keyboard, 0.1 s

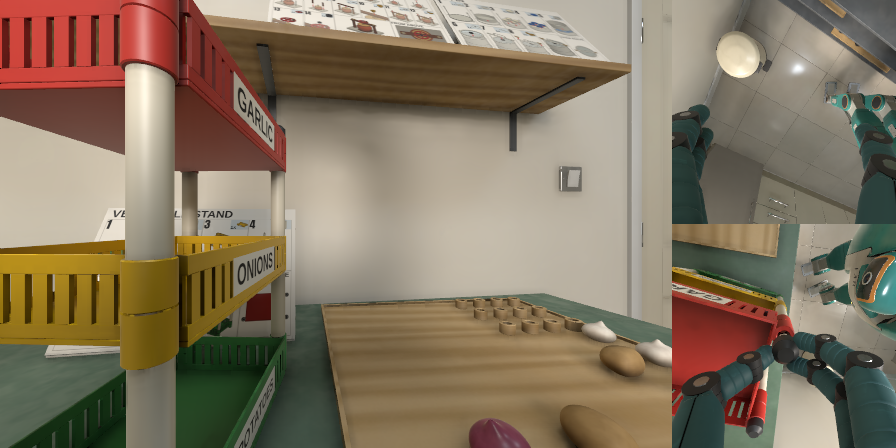R -105 -174 140, 1 100 -4, 30 -4 -95, 11, tips 0 -16 144, 12 16 146, -12 9 145. L -496 -27 -295, 0 100 0, 81 0 59, 126, tips 0 75 145, 12 -74 147, -12 -74 147. Base. Head -36 0. Camera 1089, 0 0 100, 100 0 0

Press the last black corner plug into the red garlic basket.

R> f5 x11
